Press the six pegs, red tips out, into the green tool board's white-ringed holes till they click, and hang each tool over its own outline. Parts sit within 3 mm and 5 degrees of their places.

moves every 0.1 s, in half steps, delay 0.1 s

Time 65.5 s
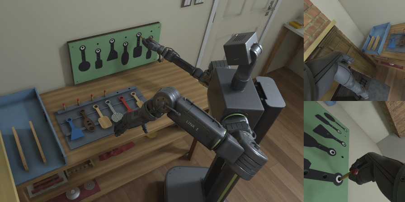C545 R518741627444489582428458445003t513531604i520549606m505546605r491536547l482535543e621762563 L504680389500600500600500500080t513510603i518411604m503410605r489410602l476412586e590658351

R503504508500494500500
R500502510
R496496511
R492492509
R490492507
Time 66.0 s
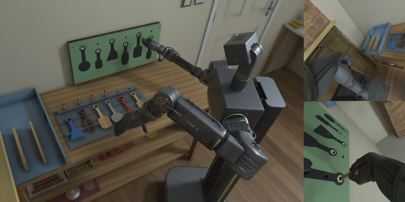C545 R517741628441489580430458443003t513531604i520549606m505546605r491536547l482535543e621761565 L504680389500600500600500500080t513510603i518411604m503410605r489410602l476412586e590658351

R492494509
R492496513
R493496515
R497498512
R498498507
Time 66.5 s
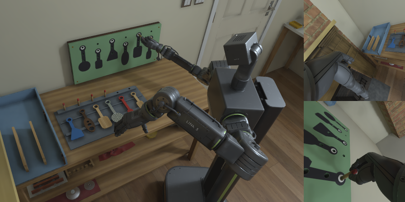C545 R515741631441489580430458443003t513532604i520549606m505546605r491536547l482535543e618760567 L504680389500600500600500500080t513510603i518411604m503410605r489410602l476412586e590658351

hold
hold
hold
hold
hold
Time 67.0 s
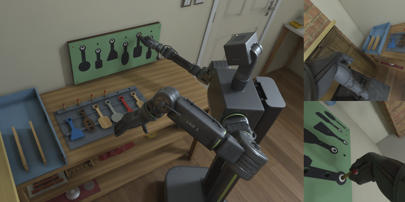C545 R515741632441489580429458443003t513532604i520549606m505546605r491536547l482535543e617759567 L504680389500600500600500500080t513510603i518411604m503410605r489410602l476412586e590658351

R499498506t502514496i498488495m500496499
R497500510t501511496i498491496m500497499
Rt500504499i499497499m500499500
R498502507t500499500i500501501m500501500
R500504503t500498500i500502500m500502500
R502508499t500498500i500502500m500503500
